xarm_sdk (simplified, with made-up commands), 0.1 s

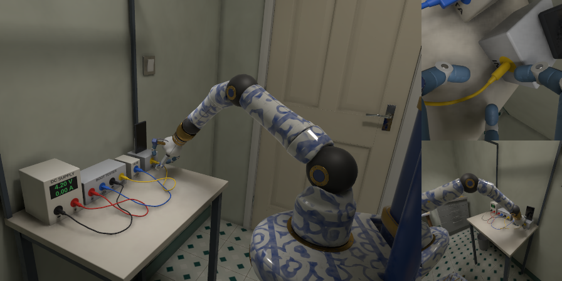R 607 -489 50, 59 -26 -77, 0 -95 32, 58, tips 0 -36 138, 32 19 139, -33 19 139. Base. Camera 288 668 564, 8 -94 -33, -99 -11 5
arm.set_servo_cartesian([607.2, -489.4, 50.2, 157.6, -34.1, 13.0])
arm.set_gripper_position(347)
arm.move_thumb(0.0, -36.2, 138.3)
arm.move_index(32.1, 18.7, 138.9)
arm.move_middle(-32.7, 18.8, 139.2)
base.move(0.0, 0.0, 0.0)

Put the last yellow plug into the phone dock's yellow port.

arm.set_servo_cartesian([592.3, -483.5, 77.5, 157.3, -34.5, 13.1])
arm.set_gripper_position(353)
arm.move_thumb(0.0, -36.3, 138.4)
arm.move_index(32.4, 19.3, 139.1)
arm.move_middle(-33.1, 19.2, 139.2)
